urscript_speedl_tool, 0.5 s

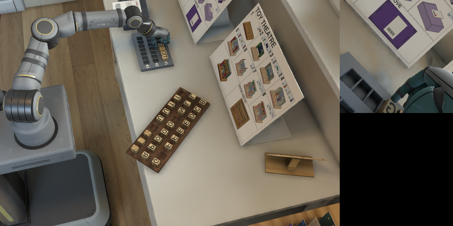R 3 1227 1124, 2 100 1, 97 -2 24, 17, tips 13 18 104, 13 60 105, 5 36 62. Base. Camera 1255, 3 84 54, 100 -3 0

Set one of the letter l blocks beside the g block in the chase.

speedl(in_tool([-0.009, 0.002, -0.050, 0.00, 0.00, 0.02]), a=5)
rq_move(200)
set_thumb([0.000, 0.000, 0.000])
set_index([0.000, 0.000, 0.000])
set_middle([0.000, 0.000, 0.000])
set_base([0.000, 0.000, 0.000])
